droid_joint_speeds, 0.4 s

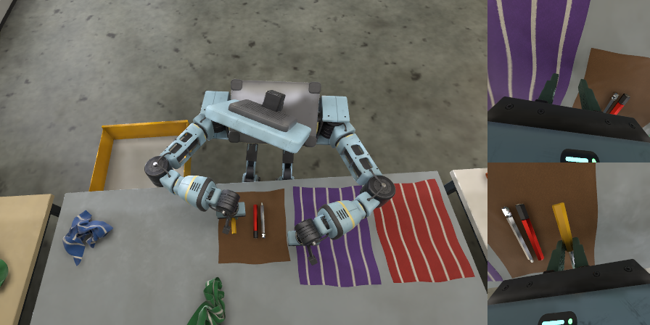R joints 129 37 -86 111 97 -95 64, 474 -142 880, -1 0 -100, 18 -98 0, 17. L joints 128 30 -87 91 93 -96 68, 556 140 873, 0 1 -100, 11 -99 -1, 40. Torso joints 297. Base. Camera 768 -11 2000, -44 -9 -89, -10 99 -5

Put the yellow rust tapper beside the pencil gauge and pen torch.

[0.00, -0.54, -0.06, -0.31, -0.03, 0.08, 0.34, 0.93, -0.03, 0.00, -0.01, -0.02, -0.02, 0.02, -0.02, 0.64, 0.007, 0.000, 0.000, 0.000]
